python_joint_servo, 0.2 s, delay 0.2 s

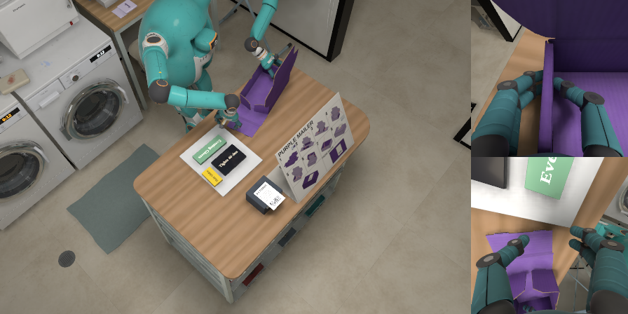R joints 104 76 -107 100 -62 72 31, 417 -295 949, -20 12 -97, -98 -6 19, 64, tips 0 -41 146, 12 40 146, -12 39 147. L joints 91 48 -99 119 -152 78 15, 517 116 910, 75 5 -66, -2 -99 -10, 5, tips 0 13 144, 12 -10 145, -12 -9 145. Torso joints 483. Base. Camera 1010 -1207 2575, -26 41 -87, 88 47 -4
right.servo_j([1.814, 1.324, -1.864, 1.738, -1.085, 1.262, 0.545])
right.gripper.move(0.064)
right.move_thumb(0.000, -0.041, 0.146)
right.move_index(0.012, 0.040, 0.146)
right.move_middle(-0.012, 0.039, 0.147)
left.servo_j([1.589, 0.841, -1.732, 2.079, -2.647, 1.357, 0.268])
left.gripper.move(0.005)
left.move_thumb(0.000, 0.013, 0.144)
left.move_index(0.012, -0.010, 0.145)
left.move_middle(-0.012, -0.009, 0.145)
torso.move(0.483)
base.move(0.000, 0.000, 0.000)

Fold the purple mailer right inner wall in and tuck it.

right.servo_j([1.787, 1.184, -1.910, 1.675, -1.171, 1.301, 0.607])
right.gripper.move(0.055)
right.move_thumb(0.000, -0.038, 0.146)
right.move_index(0.012, 0.036, 0.146)
right.move_middle(-0.012, 0.036, 0.147)
left.servo_j([1.569, 0.802, -1.753, 2.056, -2.699, 1.403, 0.300])
left.gripper.move(0.000)
left.move_thumb(0.000, 0.006, 0.142)
left.move_index(0.012, -0.005, 0.144)
left.move_middle(-0.012, -0.005, 0.143)
torso.move(0.482)
